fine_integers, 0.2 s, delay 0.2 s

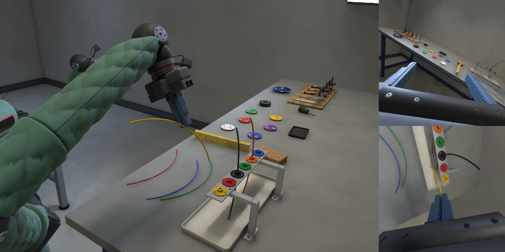R 326 -637 1117, 3 -50 -87, 13 -86 50, 3. L 706 59 1066, 47 -88 -7, -87 -48 15, 110. Camera -202 -1061 1408, 72 56 -41, 62 -78 2
32566,-63682,111655,26100,1821,-22,304,70564,5898,106593,16624,-8287,14091,11000

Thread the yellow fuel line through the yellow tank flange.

30171,-70066,112976,24987,3658,-2943,0,70567,5877,106574,16613,-8283,14104,11000
